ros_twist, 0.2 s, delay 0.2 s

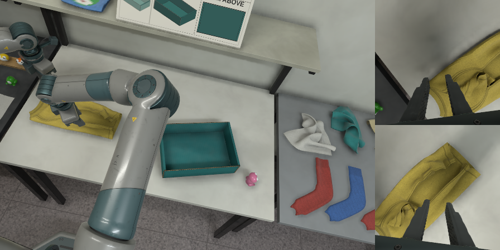R 591 35 839, 26 -1 -97, -78 -60 -20, 34. L 709 206 824, 3 -4 -100, -42 -91 3, 34. Base. Camera 96 -346 1745, 54 -2 -84, 19 -97 14

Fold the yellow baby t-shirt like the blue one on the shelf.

right_twist: {linear: {x: -0.032, y: 0.072, z: 0.003}, angular: {x: -0.20, y: -0.19, z: 0.65}}
right_gripper: {position: 0.034}
left_twist: {linear: {x: -0.004, y: 0.023, z: -0.007}, angular: {x: -0.05, y: 0.00, z: 0.53}}
left_gripper: {position: 0.034}
cmd_vel: {linear: {x: 0.000, y: 0.000}, angular: {z: 0.00}}
